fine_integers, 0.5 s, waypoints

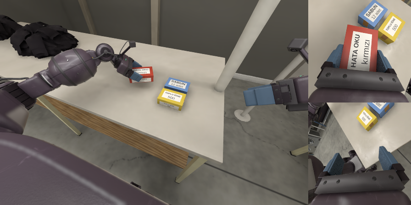R 523 -133 1071, 6 78 -63, 80 -41 -43, 94. L 647 298 954, 38 -68 -62, -88 -48 -2, 79. Camera 214 30 1296, 61 25 -75, 39 -92 0
52332,-13334,107078,-20780,-10096,-5573,9400,64714,29815,95387,21434,-12865,10436,7910

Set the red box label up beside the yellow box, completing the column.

52356,-13353,107063,-20782,-10094,-5575,9400,50032,14917,93939,16886,-16965,8208,7584
